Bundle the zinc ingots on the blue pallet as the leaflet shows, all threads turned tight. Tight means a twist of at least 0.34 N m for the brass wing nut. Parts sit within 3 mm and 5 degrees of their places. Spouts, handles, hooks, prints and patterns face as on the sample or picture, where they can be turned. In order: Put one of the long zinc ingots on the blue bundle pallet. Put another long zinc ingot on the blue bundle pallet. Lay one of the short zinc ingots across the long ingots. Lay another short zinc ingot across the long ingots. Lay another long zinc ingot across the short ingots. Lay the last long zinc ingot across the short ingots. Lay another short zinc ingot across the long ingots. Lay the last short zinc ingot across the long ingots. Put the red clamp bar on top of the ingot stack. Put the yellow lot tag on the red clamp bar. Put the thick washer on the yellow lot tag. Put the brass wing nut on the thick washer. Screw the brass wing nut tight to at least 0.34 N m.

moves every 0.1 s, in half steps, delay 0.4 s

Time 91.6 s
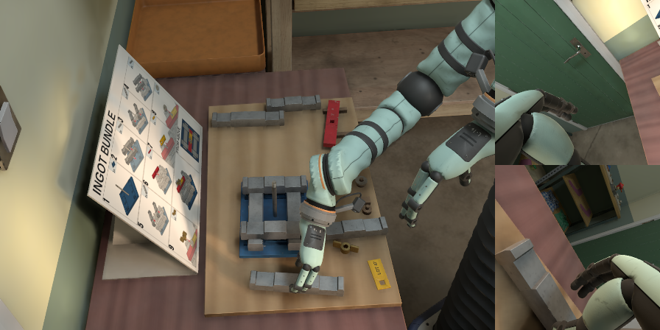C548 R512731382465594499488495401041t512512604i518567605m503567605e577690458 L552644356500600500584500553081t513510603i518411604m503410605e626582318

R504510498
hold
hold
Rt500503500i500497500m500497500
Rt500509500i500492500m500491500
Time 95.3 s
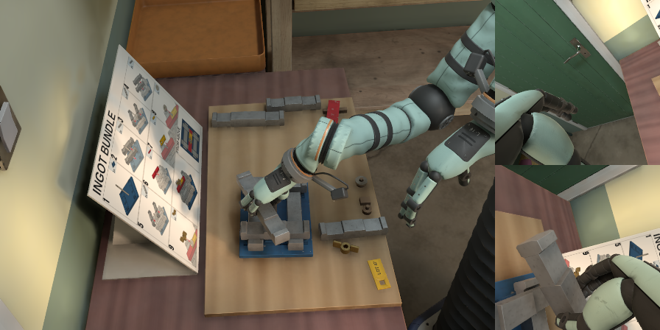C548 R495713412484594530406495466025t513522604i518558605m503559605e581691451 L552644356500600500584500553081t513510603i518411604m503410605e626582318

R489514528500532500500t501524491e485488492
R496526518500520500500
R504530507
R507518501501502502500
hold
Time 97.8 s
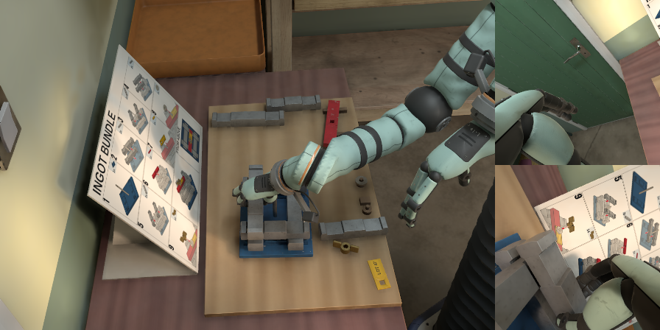C548 R493725422495592539400493502025t513521604i518558605m503559605e579690448 L552644356500600500584500553081t513510603i518411604m503410605e626582318

R504496498t500518495i499488497m501493498
Rt500506498i500496499m500498499
Rt500499500i500501500m500501500
Rt500499500i500501500m500501500
R502496499t500498500i500502500m500502500
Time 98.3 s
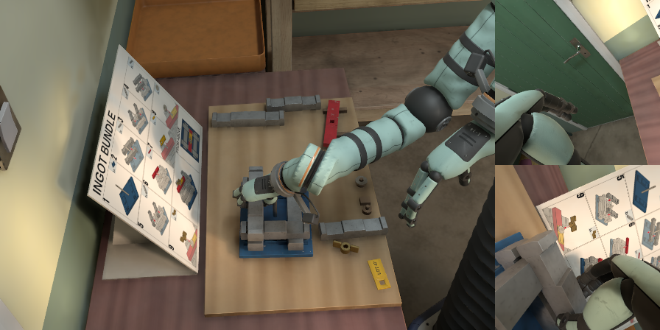C548 R493726422495592539400493502025t512521604i518558605m504559605e579690448 L552644356500600500584500553081t513510603i518411604m503410605e626582318

Rt500498500i500502500m500502500
Rt500497500i500504500m500504500
Ri500502500m500502500
Rt500497500
Rm500499500
hold
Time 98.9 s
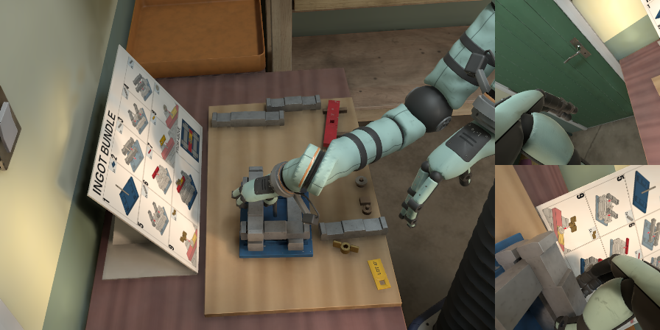C548 R493726421495592539400493502032t512518604i518562605m503563605e579690448 L552644356500600500584500553081t513510603i518411604m503410605e626582318

R500496500
R498492501
R498480501
R500464500
R502440499
R500422504500502500500e487490491
R499426521494512501500e480488505
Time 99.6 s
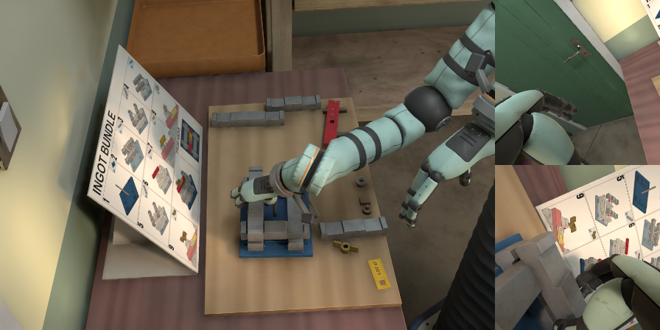C548 R492725422495592539400493502035t512515604i518563605m503563605e578690447 L552644356500600500584500553081t513510603i518411604m503410605e626582318

R497444539487522500500t500497500i500503500m500503500e485492510
R498470550483526502500m500504500e495498507
R500490554482528505500i500503500
R500502554483530506500
R502508553485530505500
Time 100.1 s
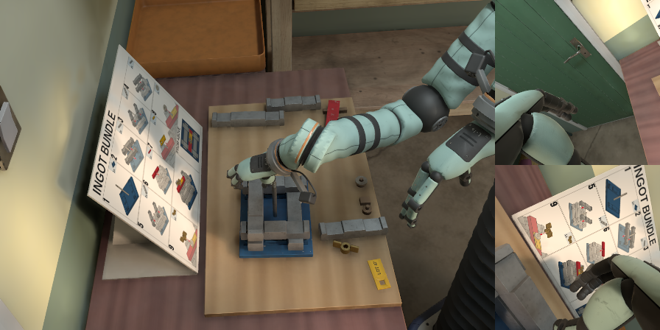C548 R491708426498594534401493511036t512515604i518564605m503563605e576688448 L553644355500600500584500553081t513510603i518411604m503410605e626582318

R502510553483530506500
R502512553484530508500
R502510553485530510500
R504510552485530510500
R504512552488530511500
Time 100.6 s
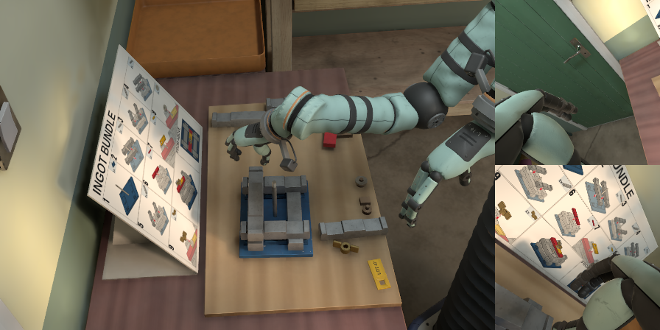C548 R491709440500599517408493539042t512512604i518566605m503567605e578690450 L552644356500600500584500553081t513510603i518411604m503410605e626582318

R501512551488530513500e508506521
R504512552487528513500
R504510552487528513500
R504510552489530514500
R503512550490530516500
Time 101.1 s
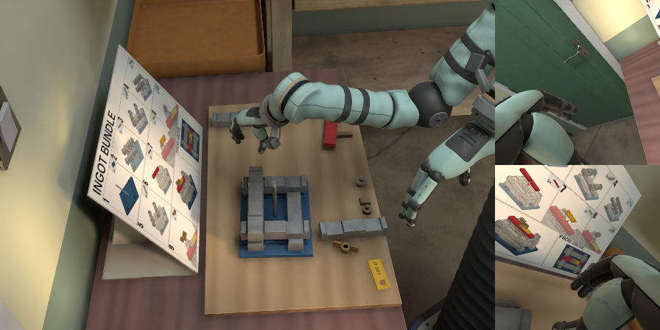C548 R490713453494600505422493563042t512512604i518566605m503567605e581692454 L552644356500600500584500553081t513510603i518411604m503410605e626582318

R505512549490530516500
R506512551492530515500
R505512549493528517500
R503510550493528517500
R503512550495530516500
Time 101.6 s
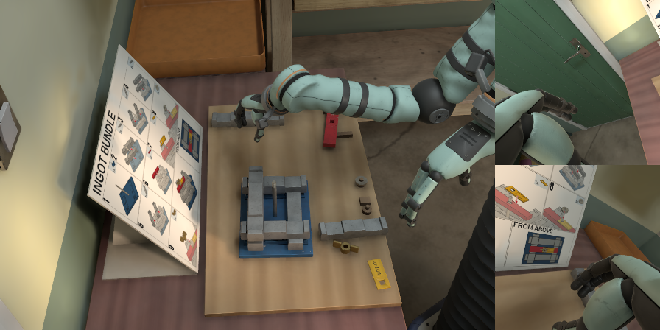C548 R490717468481598496444492583042t512512604i518566605m503567605e585694458 L552644356500600500584500553081t513510603i518411604m503410605e626582318

R505512549496530518500
R505512549497528520500e505502515
R504514547498528519500e504500516
R504516547498530519500
R505516545500528518500
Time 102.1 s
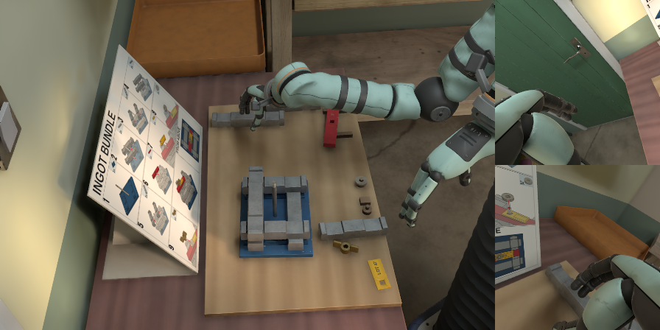C548 R490722483463593497474492596042t512512604i518566605m503567605e587695460 L552644356500600500584500553081t513510603i518411604m503410605e626582318

R503518532500520513500
R503518519502512508500
R503510510502506504500
hold
hold
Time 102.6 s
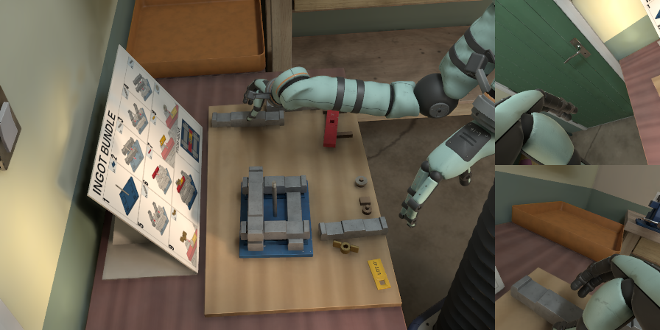C548 R490726495449586506498492600042t512512604i518566605m503567605e587695463 L552644356500600500584500553081t513510603i518411604m503410605e626582318

hold
R504510498
R504526500
R503532501
R503530501
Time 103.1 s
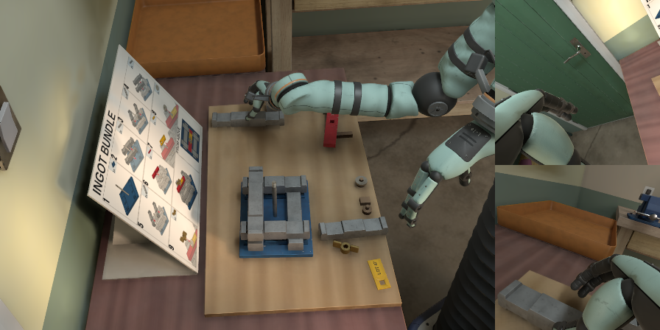C548 R489729497447585509503491600042t512512604i518566605m503567605e587695463 L552644356500600500584500553081t513510603i518411604m503410605e626582318

R502516499
hold
hold
R504496500t501504500i500497500m500497500
Rt501509500i500492500m500491500
